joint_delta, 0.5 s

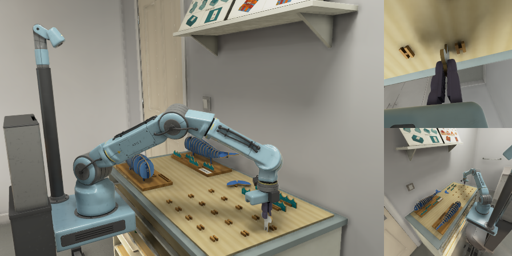R joints 53 57 17 65 -36 71 40, 524 -464 869, 0 0 -100, 100 -9 0, 4. Torso joints 483. Base. Camera -175 -1197 1362, 48 85 -19, 87 -50 -2

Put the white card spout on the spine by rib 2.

R512449532535477529460496 B500500500
